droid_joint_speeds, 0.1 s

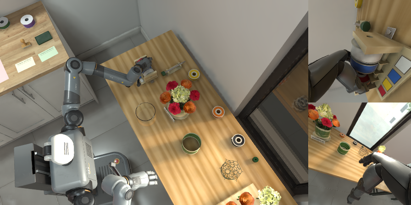R joints 67 91 -17 127 -83 99 -124, 381 -172 301, 0 1 -100, 100 0 0, 96, tips 17 -13 122, 29 106 123, 6 107 125, -18 107 121. L joints 70 101 -99 110 30 -63 54, 533 591 56, -17 69 -70, -97 -25 -1, 69, tips 17 -5 124, 28 -90 124, 6 -91 125, -14 -43 56. Torso joints 579. Base. Camera 466 -313 1558, 5 37 -93, 97 -23 -4

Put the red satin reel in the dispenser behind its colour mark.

[0.01, -0.01, -0.01, 0.00, -0.01, 0.01, 0.00, 0.00, 0.000, 0.000, 0.000, 0.000, 0.000, 0.000, 0.000, 0.000, 0.000, 0.000, 0.000, 0.000, 0.00, 0.00, 0.00, -0.01, 0.00, 0.00, 0.00, 0.43, -0.016, 0.110, 0.010, 0.010, -0.058, 0.009, 0.000, -0.047, 0.013, 0.000, 0.000, 0.000, 0.000, 0.000, 0.000, 0.00]
